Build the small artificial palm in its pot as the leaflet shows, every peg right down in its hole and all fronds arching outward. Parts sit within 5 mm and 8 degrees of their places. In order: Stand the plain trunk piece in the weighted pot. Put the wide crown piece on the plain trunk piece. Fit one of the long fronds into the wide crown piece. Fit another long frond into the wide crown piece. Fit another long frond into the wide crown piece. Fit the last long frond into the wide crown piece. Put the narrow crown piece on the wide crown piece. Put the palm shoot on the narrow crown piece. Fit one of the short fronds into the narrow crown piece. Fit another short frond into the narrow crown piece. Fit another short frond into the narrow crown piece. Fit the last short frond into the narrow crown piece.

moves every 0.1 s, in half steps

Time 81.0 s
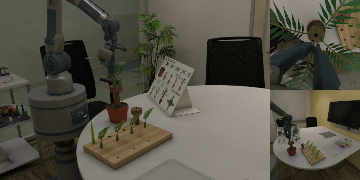C519 R465601613491600500494500400011e397484642

R497526502
R497514502
hold
hold
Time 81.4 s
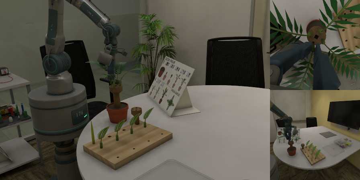C519 R465605614491600500494500400011e399484642

hold
R498500501498498497500
R499502503495498496500
R499504503
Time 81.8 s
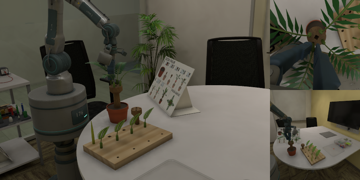C519 R465606614493600498494498400011e398484642

R500506500
R499510498
R498512501
R497518502
